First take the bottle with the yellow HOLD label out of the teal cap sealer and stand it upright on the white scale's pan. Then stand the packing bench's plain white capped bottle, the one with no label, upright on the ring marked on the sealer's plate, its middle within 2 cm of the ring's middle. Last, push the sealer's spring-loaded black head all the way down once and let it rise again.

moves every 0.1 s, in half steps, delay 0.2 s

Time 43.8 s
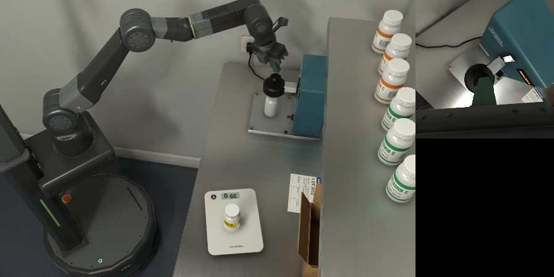C552 R549756518535594504568478431000e436703513

hold
R498508501
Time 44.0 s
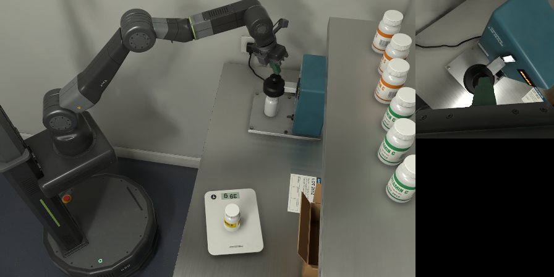C552 R549756518535594504568477431000e436703513

R498520501
R496526501
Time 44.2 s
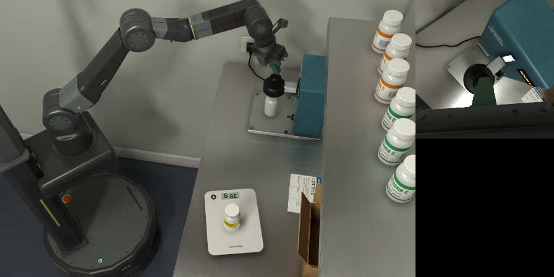C552 R549756518535593504568477431000e436703513

R496524501
R496526501
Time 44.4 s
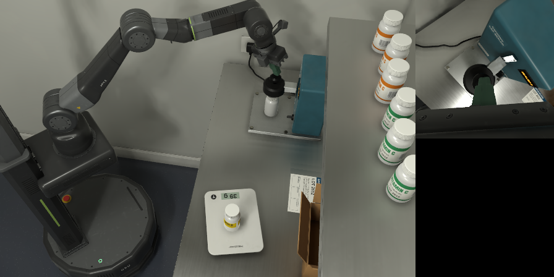C552 R549758518535593504568477431000e436703513

R496530501
R496532501
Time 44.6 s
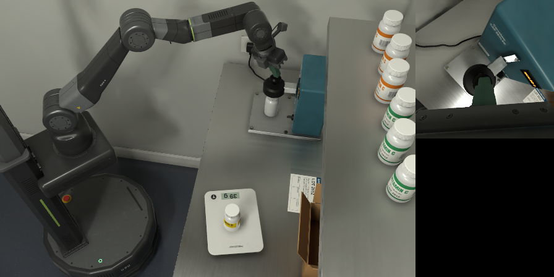C552 R549760518536593504568477431000e435703513

R496534501
R496534501
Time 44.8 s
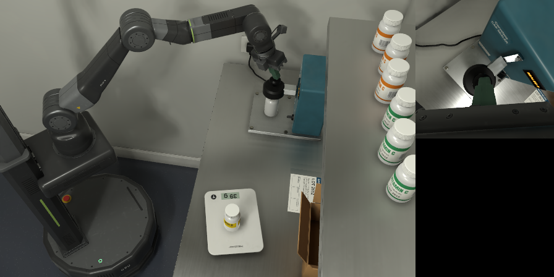C552 R549762518536593504568477431000e435703513

R496532501
R496532501
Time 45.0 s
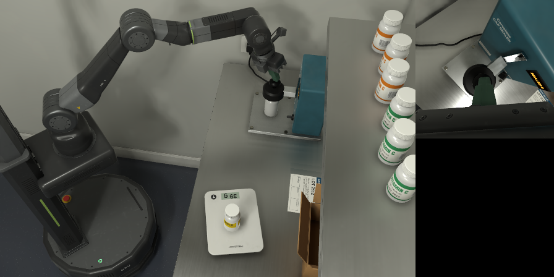C552 R549765518536593504568477431000e436703513

hold
hold
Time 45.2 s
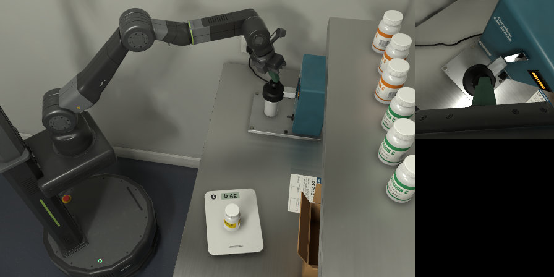C552 R549765518537593504568476431000e435702513

R496534501
R496538501
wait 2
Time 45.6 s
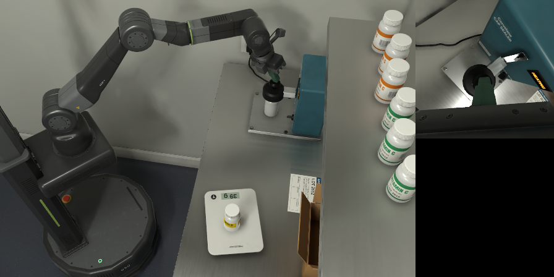C552 R549765518538592504568475431000e435702513

hold
hold
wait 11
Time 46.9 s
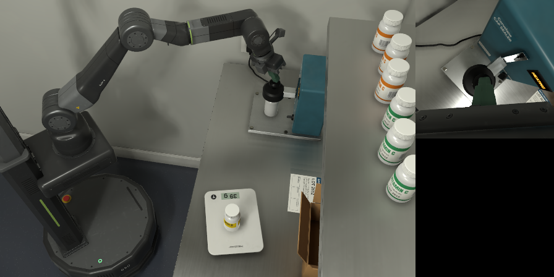C552 R549765518538592504568475431000e435702513

hold
hold
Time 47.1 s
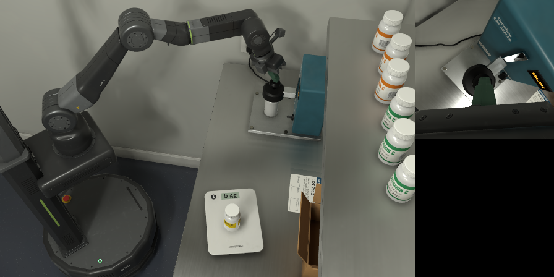C552 R549765518538592504568475431000e435702513

hold
R496524501
R496508501
R496490501
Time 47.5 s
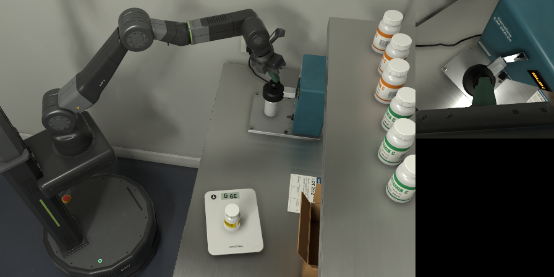C552 R549765518538593504568475431000e435702513

R496474501
R496466501
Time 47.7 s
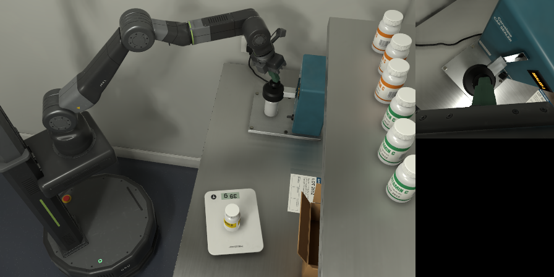C552 R549765518536593504568476431000e435703513

R496462501501500502511
R494454499
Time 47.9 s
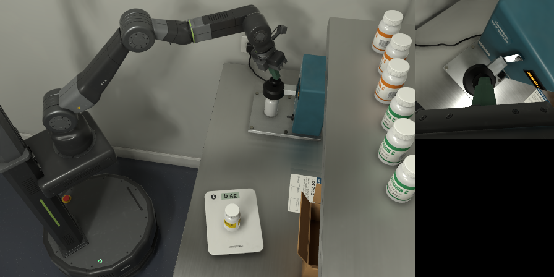C552 R549760518536593504568477431000e435703513

R490446500500500500540
R472436498
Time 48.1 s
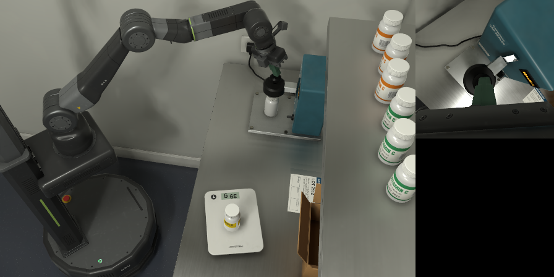C552 R549757518535594504569478431000e436703513

R449434496499500498540
R425446493500500500540
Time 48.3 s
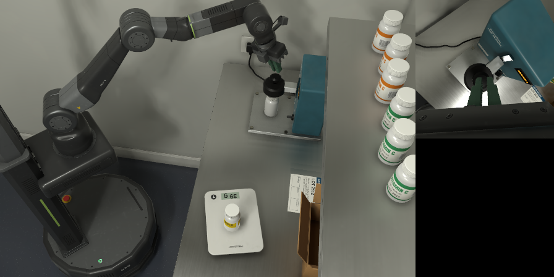C552 R548751517535594504569477431019e435702512

R411462491500500500540
R414472491500500500530
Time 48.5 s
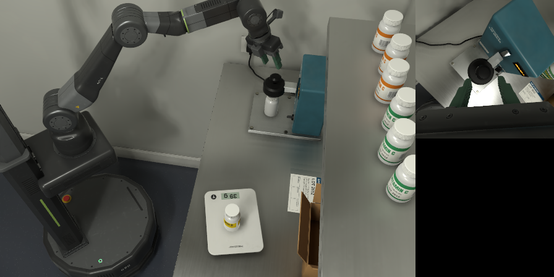C552 R542745517536593504568477431059e430697512

R423478494500500500522
R442486496
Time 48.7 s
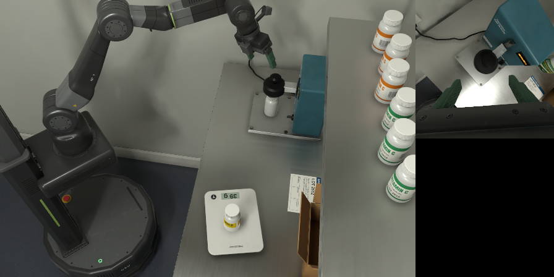C552 R530741515536593504568477431099e417686509

R461490496
R479494498
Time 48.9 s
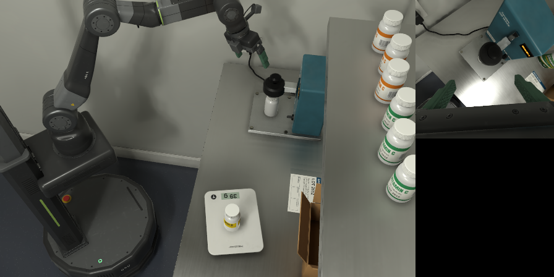C552 R525739515536593504568477431110e413684509

hold
hold
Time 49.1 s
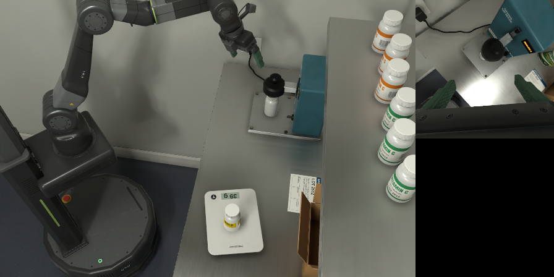C552 R522739515536593504568477431110e409681508

R497498499
hold
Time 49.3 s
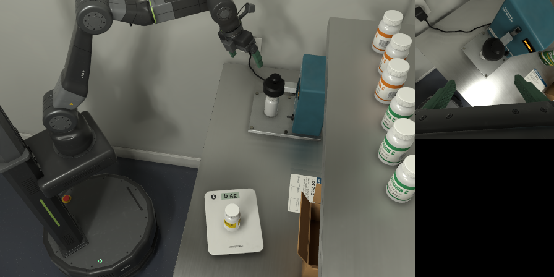C552 R522738515536593504568477431110e408681508

hold
hold
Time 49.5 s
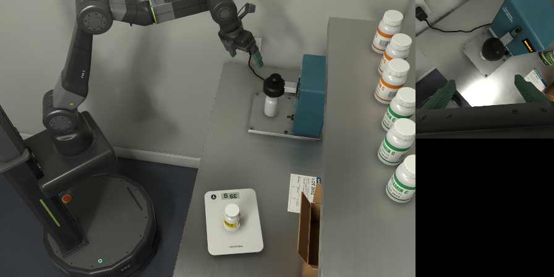C552 R522738515535593504568477431110e408681508

hold
hold
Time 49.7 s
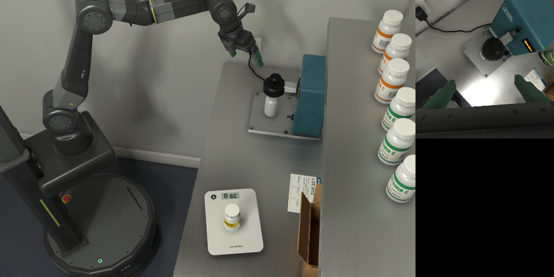C552 R522738515535593504568477431110e408681508

hold
hold
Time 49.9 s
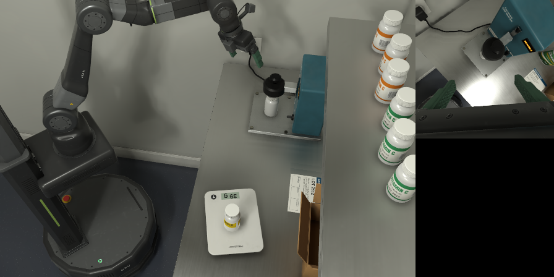C552 R522738515535593504568477431110e408681508

hold
hold
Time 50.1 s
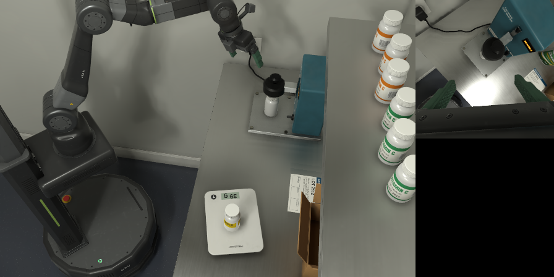C552 R522738515535593504568477431110e408681508

done
